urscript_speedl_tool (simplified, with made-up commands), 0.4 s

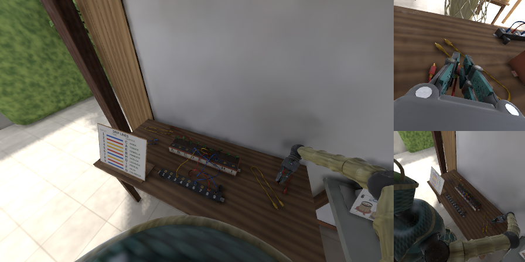R 533 791 422, -62 49 -61, -70 0 71, 12. Base. Head 23 42. Camera 861, 0 66 75, 100 0 0

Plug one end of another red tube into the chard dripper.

speedl(in_tool([0.120, 0.147, -0.128, -0.50, -0.48, 0.37]), a=5)
rq_move(255)
set_base([0.000, 0.000, 0.000])
set_head([0.00, 0.00])
